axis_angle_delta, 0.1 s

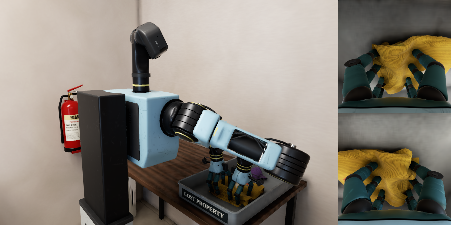R 413 -195 26, 8 14 -99, -100 0 -8, 64, tips 18 -43 132, 19 37 132, -19 40 132, -19 -40 132. L 411 -98 26, 7 -14 -99, 100 0 7, 67, tips 19 44 132, 19 -39 132, -19 -41 132, -19 40 132. Base. Camera -401 -703 562, 63 76 -18, 77 -64 0

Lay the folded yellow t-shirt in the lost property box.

right position: 0.1 0.0 -0.2; rotation: 0.28 0.96 0.01 0.5; gripper: 9.9; thumb: 0.0 -1.5 -0.2; index: 0.0 2.3 -0.3; middle: 0.0 1.4 -0.1; ring: 0.0 -1.7 -0.2
left position: 0.1 -0.1 -0.2; rotation: -0.56 0.82 0.12 0.3; gripper: 9.8; thumb: -0.1 1.4 -0.1; index: 0.0 -2.0 -0.2; middle: 0.0 -1.3 -0.1; ring: 0.0 1.4 -0.1
base: 0.0 0.0 0.0
